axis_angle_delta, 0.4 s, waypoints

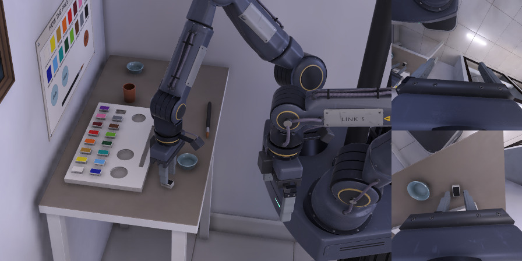R 431 -104 40, 0 0 -100, 59 81 0, 32. L 261 241 270, 0 0 -100, 0 100 0, 110. Base. Camera 643 1154 1209, -17 -76 -62, -98 20 3

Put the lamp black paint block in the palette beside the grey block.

right position: 0.1 0.0 -1.8; rotation: 0.72 0.42 0.55 0.1
left position: 0.0 0.0 0.0; rotation: 0.94 -0.34 0.07 0.1
